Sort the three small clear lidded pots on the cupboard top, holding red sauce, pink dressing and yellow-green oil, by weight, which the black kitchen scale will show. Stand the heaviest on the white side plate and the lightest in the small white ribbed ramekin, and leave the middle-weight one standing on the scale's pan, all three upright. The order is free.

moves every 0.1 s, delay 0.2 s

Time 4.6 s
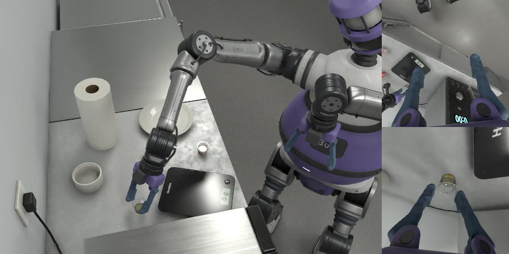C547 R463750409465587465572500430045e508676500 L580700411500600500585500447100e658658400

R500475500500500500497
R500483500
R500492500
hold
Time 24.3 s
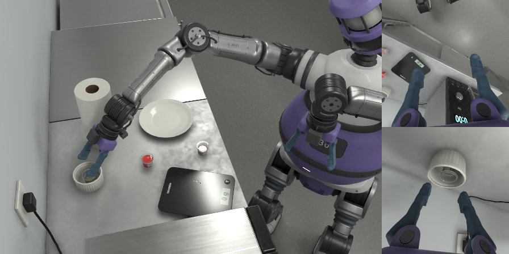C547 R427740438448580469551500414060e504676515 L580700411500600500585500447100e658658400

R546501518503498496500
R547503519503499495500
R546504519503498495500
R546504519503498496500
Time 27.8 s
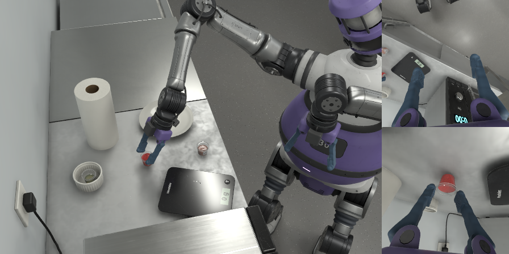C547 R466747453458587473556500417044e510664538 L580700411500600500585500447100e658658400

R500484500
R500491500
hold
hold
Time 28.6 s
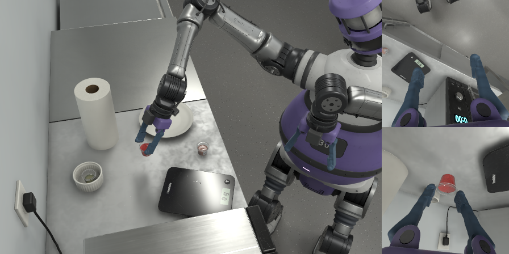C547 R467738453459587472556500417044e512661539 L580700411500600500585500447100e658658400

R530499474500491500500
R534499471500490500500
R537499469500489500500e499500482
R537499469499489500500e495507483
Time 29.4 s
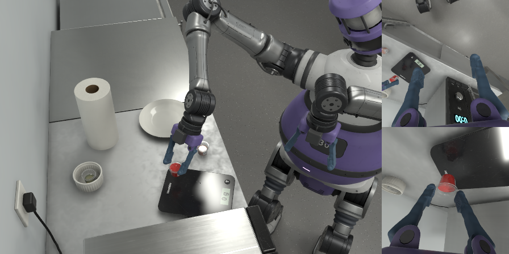C547 R495738429468587462577500436044e511662523 L580699411500600500585500447100e658658400

R512521489
R504517497
R501512500
R500506500
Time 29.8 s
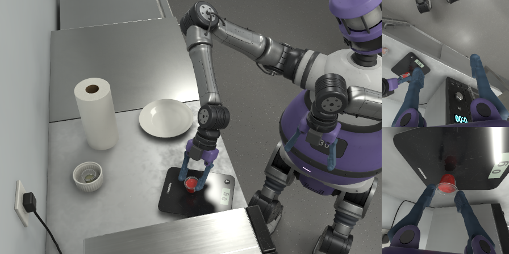C547 R503746421471587460581500442044e510665516 L580699411500600500585500447100e658658400

R500503500500499500509
hold
hold
hold
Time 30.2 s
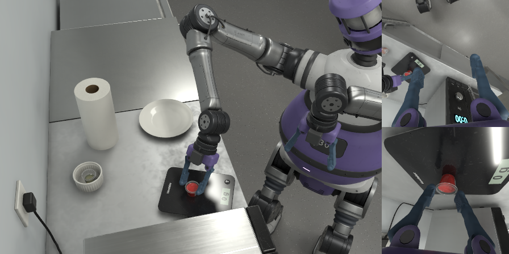C547 R504748421471586459582500442045e509665515 L580700411500600500585500447100e658658400

hold
R500500500
hold
hold
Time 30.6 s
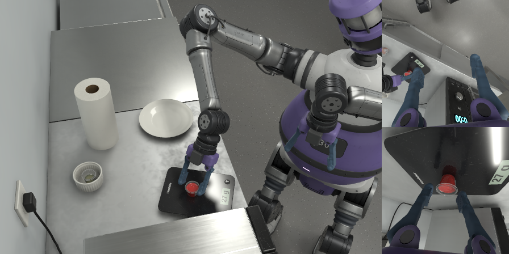C547 R504748421471587459582500442053e509665515 L580700411500600500585500447100e658658400

hold
hold
R500500500500501500490
hold
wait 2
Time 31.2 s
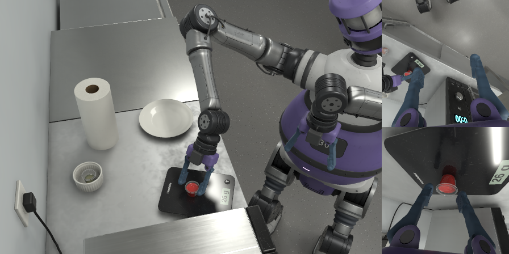C547 R503748421471587459581500442053e510665515 L580700411500600500585500447100e658658400

hold
hold
R500494500
R500484500
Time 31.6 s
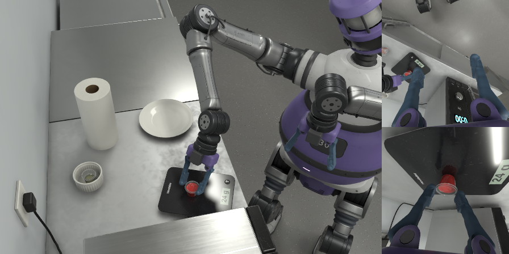C547 R503748421471587459581500441044e510665515 L580700411500600500585500447100e658658400

R500478500
R500478500
R500484500
R500492500
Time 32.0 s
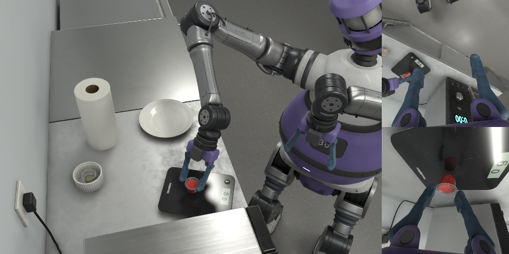C547 R504741421471586459581500442044e511663518 L580700411500600500585500447100e658658400

hold
hold
R497500510500502500500
R493500523500505500500
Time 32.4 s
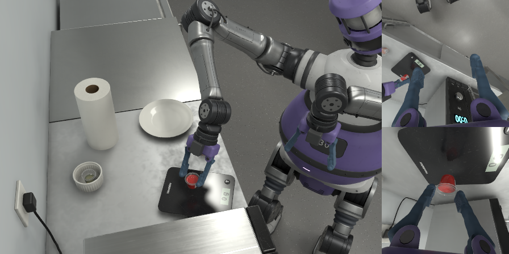C547 R504738421471587459581500441044e511662518 L580700411500600500585500447100e658658400

R490499534500509500500
R487500542500512500500e496506536
R486500547501513500500e495510542
R485500550501513500500
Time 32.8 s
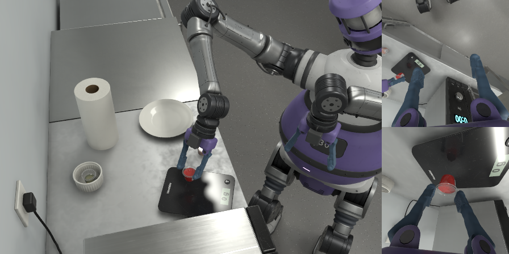C547 R500737433467586462575500434044e510663531 L580700411500600500585500447100e658658400

R485499551501513500500
R485499551501514500500
R484500551500514500500
R485500549500513500500
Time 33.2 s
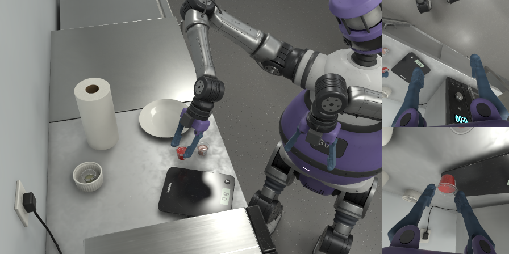C547 R494737455460587470560500420044e509671552 L580700411500600500585500447100e658658400

R490500537501510500500
R494500523502507500500e499530517
R494500517502505501500e497536510
R493500517501505501500e493563506
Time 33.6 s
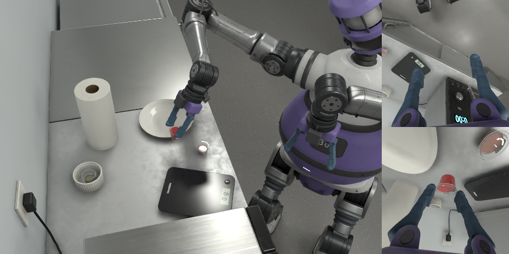C547 R489737473456587476546499411044e509689567 L580699411500600500585500447100e658658400

R495500516500505500500e494580495
R496501515501504500500
R493501525501507500500
R489500541501511500500e515548507
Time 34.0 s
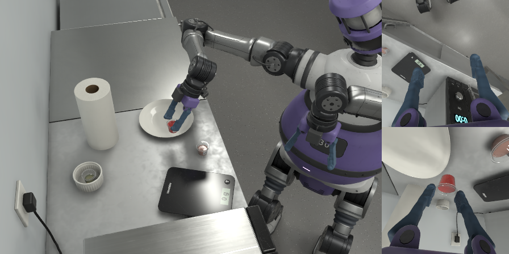C547 R487737480455587479541499409044e507718566 L580699411500600500585500447100e658658400

R486507549501512500500e522538518
R486515548501510500500e528530526
R489521536501507500500e527518528
R494526520501504501500e521505524
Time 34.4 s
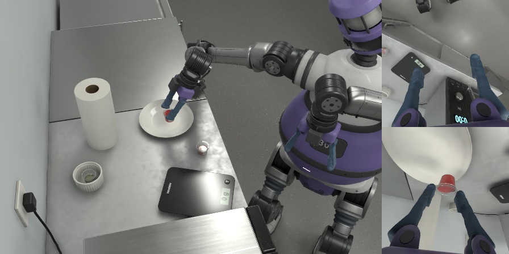C547 R482739497452587486527499404044e517737573 L580700411500600500585500447100e658658400

R498523508e514501516
R499515502e508501508
R500509500
R500505500500500500516
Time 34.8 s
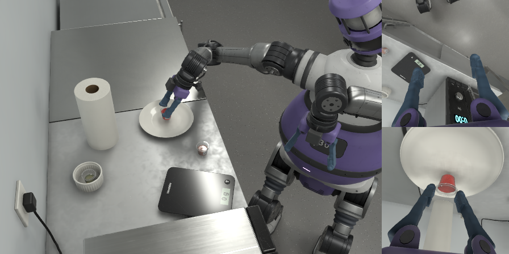C547 R480749505451587489522500403044e524739580 L580699411500600500585500447100e658658400

R500502500
hold
hold
hold
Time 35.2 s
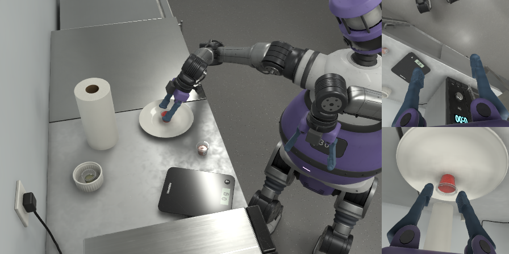C547 R480751505451586489522500403060e525740580 L580700411500600500585500447100e658658400

hold
R500489500
R502477498500499500500e489483498
R512473487500493500500e485474497
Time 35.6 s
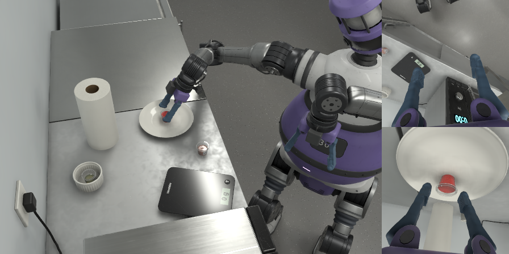C547 R480750505451587489522500403060e524739580 L580700411500600500585500447100e658658400

R522476476500487500500
R530486468500484500500
R535497463500483499500
R538502460500483499500
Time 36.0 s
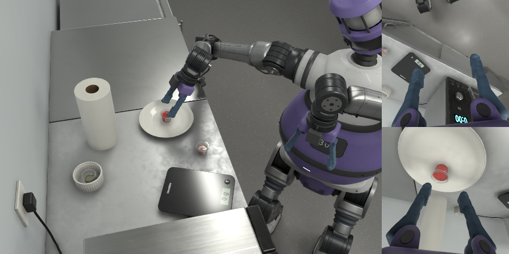C547 R487740497453586482535500406060e517728577 L580699411500600500585500447100e658658400

R538503459500482500500
R538504460500482500500
R537504462499484499500
R530503470499490499500
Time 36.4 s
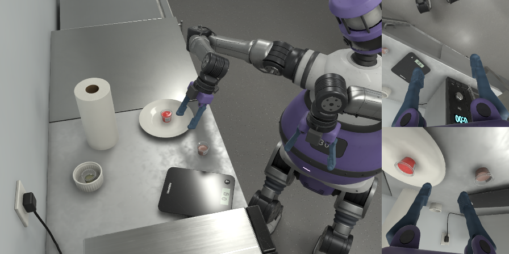C547 R503740480459586471558501419060e509710570 L580700411500600500585500447100e658658400

R520502479
R511501489
R504501495
hold
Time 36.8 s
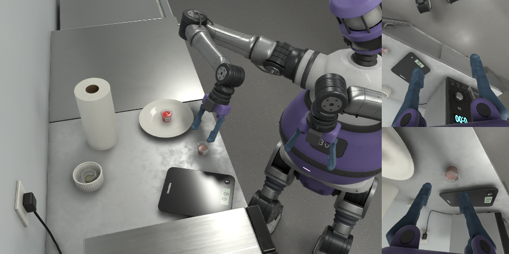C547 R514741468463587467568501426060e505693561 L580700411500600500585500447100e658658400

R500500500
R500500500500499500500
hold
hold
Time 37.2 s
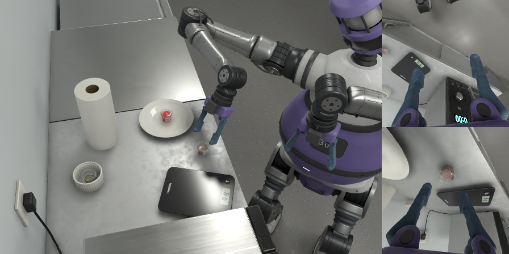C547 R515741468463587466568500427060e505693561 L580700411500600500585500447100e658658400

R498509499
R496518497
R495521496
R496519497
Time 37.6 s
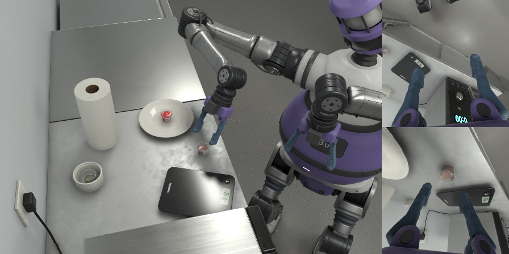C547 R514744467463587466568500427060e505693560 L580700411500600500585500447100e658658400

R497514498
R498508499
R499504500
R500502500
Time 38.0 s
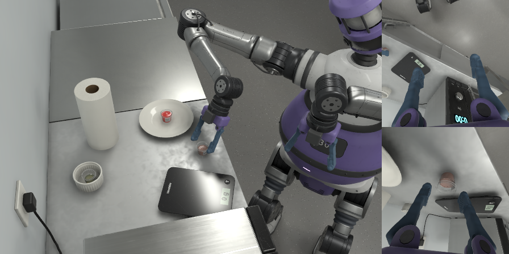C547 R513752466463587466568500427060e504693559 L580700411500600500585500447100e658658400

hold
hold
R500500500500500500483
hold
hold
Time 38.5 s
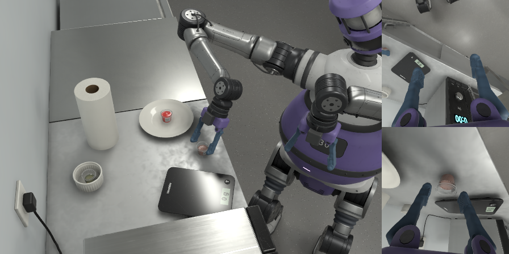C547 R512752466463587466568500427060e504694559 L580700411500600500585500447100e658658400

hold
hold
hold
R500499500
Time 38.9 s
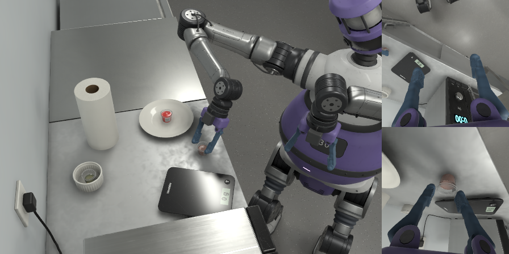C547 R512752466463587466568500427045e504694559 L580700411500600500585500447100e658658400

R500492500
R500484500
R500476500e501500503
R500471500
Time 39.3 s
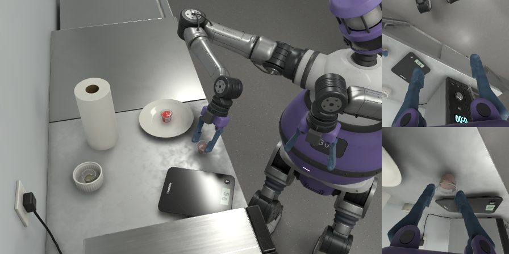C547 R512749466463587466568500427045e505693559 L580700411500600500585500447100e658658400

R500476500
R500483499
R500491499
hold
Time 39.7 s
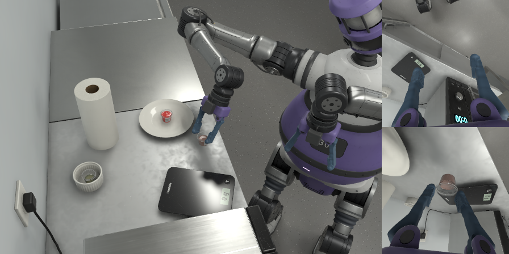C547 R513738466463587466568500427045e505691560 L580700411500600500585500447100e658658400

hold
hold
R498501491500499500500
R496500481500498500500
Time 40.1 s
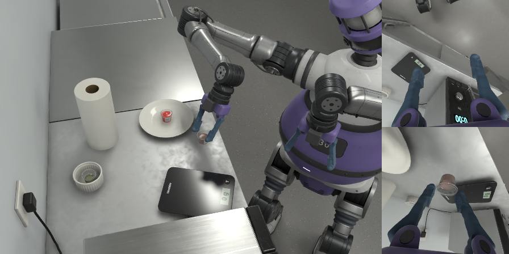C547 R512738466463587466568500427045e505691560 L580700411500600500585500447100e658658400

R494499470500496500500
R493499463500495500500
R492499459500494500500
R492499457499494500500e500482463
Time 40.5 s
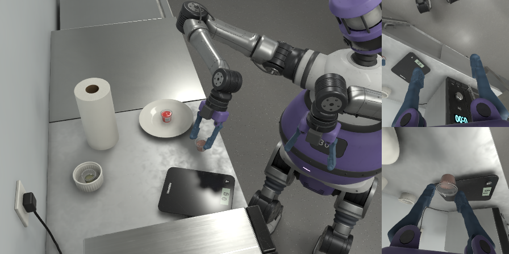C547 R510738454465587465572501430045e504680549 L580700411500600500585500447100e658658400

R492498456499494500500e500487463
R491500456499494500500e501490462
R491505457499494500500e502494463
R492511460499494500500e501500465
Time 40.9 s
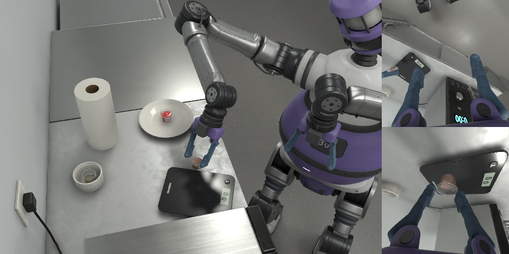C547 R506738434468587462578500437045e505673532 L580699411500600500585500447100e658658400

R495517472499496500500
R497520487
R498517496
R499511499
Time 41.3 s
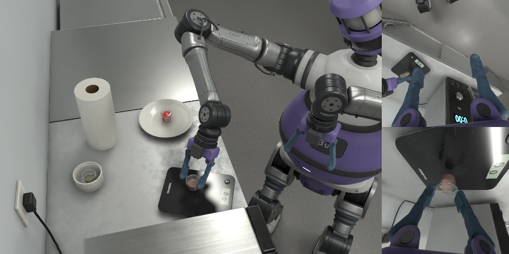C547 R504745422471587460581500442045e505673520 L580700411500600500585500447100e658658400

R500506500
R500503500500500500509
hold
hold
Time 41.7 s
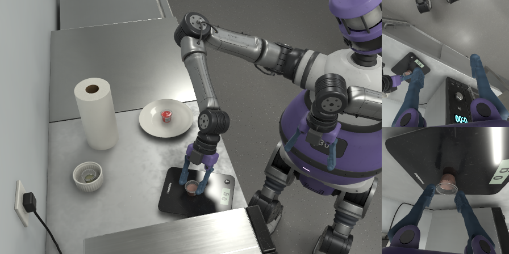C547 R503748422471587459581500442046e504674518 L580700411500600500585500447100e658658400

hold
hold
hold
hold
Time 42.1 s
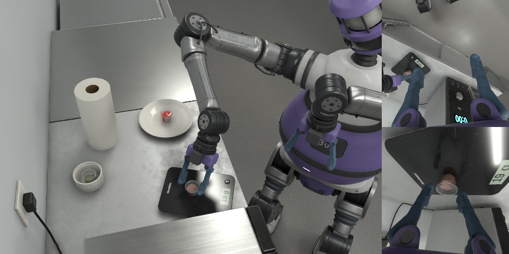C547 R503748422471587459581500442054e504674518 L580700411500600500585500447100e658658400

hold
R501489501500500500507
R502476503500500500540
R507466510500500500540
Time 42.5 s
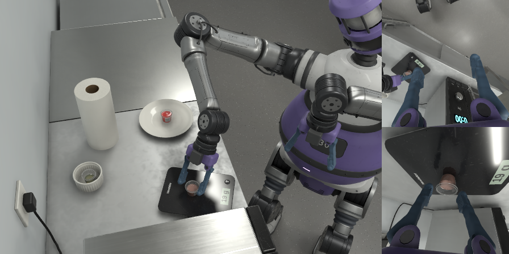C547 R503746422471587459581500442054e505674519 L580700411500600500585500447100e658658400

R512461517500500500540e503490522
R517459524e503492526
R519462527
R516471522
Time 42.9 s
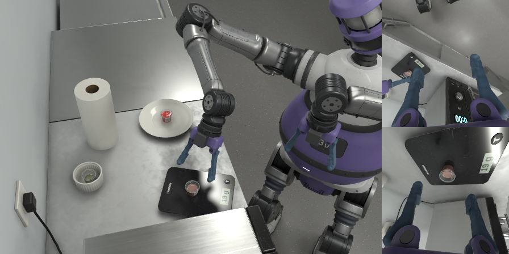C547 R508730429471586459581500442098e506669528 L580700411500600500585500447100e658658400

R511482515501500500500
R505492508
hold
hold
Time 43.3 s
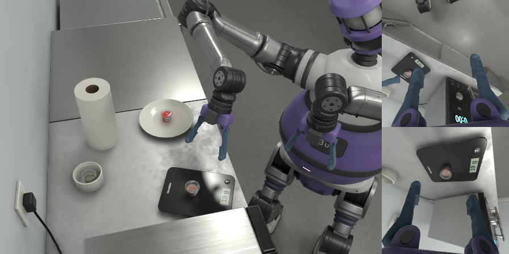C547 R514720436471586459581500442100e508667535 L580700411500600500585500447100e658658400

hold
hold
hold
hold
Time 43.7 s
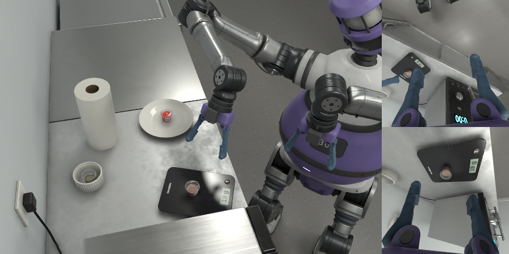C547 R514721436471587459581500442100e508667535 L580700411500600500585500447100e658658400

hold
hold
hold
hold
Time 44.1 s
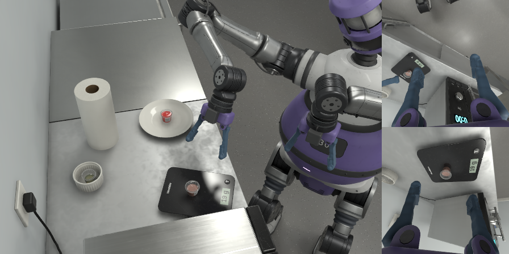C547 R514721436471587459581500442100e508667535 L580700411500600500585500447100e658658400

done
